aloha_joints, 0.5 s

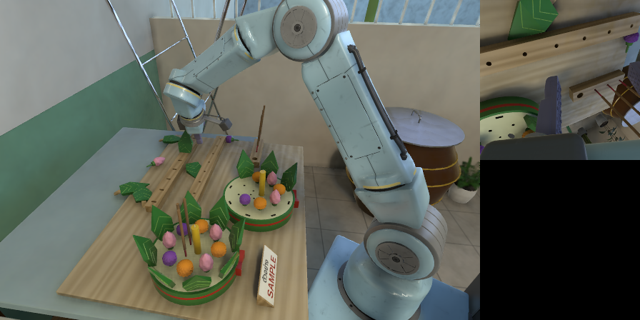R joints 4 31 6 95 -48 57 -26, 618 -65 143, 16 -35 -92, 51 -77 38, 61. Torso joints 441. Base. Camera 121 448 547, 47 -68 -56, -82 -57 1
[0.072, 0.543, 0.109, 1.658, -0.829, 1.000, -0.461, 0.85, 0.441, 0.000, 0.000, 0.000]

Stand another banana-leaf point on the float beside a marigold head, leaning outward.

[0.112, 0.617, 0.164, 1.565, -0.947, 1.034, -0.963, 0.85, 0.441, 0.000, 0.000, 0.000]
